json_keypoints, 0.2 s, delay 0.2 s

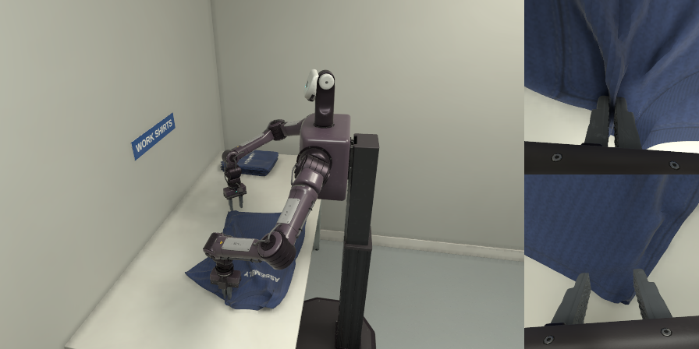R 503 -206 871, 0 0 -100, 75 66 0, 44. L 384 339 815, 1 0 -100, -100 1 -1, 5. Base. Camera -23 1327 1909, 21 -86 -47, -97 -22 -4
{"right": {"points": [502.6, -205.2, 991.1, 478.6, -226.9, 871.2, 526.7, -184.3, 871.1]}, "left": {"points": [383.2, 338.7, 934.7, 371.2, 339.3, 814.6, 396.7, 339.1, 814.7]}, "base": [0.0, 0.0, 0.000]}

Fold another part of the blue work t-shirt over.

{"right": {"points": [493.0, -220.1, 989.7, 463.9, -234.7, 869.9, 521.6, -206.5, 869.6]}, "left": {"points": [383.6, 338.5, 932.9, 370.5, 338.9, 812.9, 397.6, 338.7, 813.0]}}
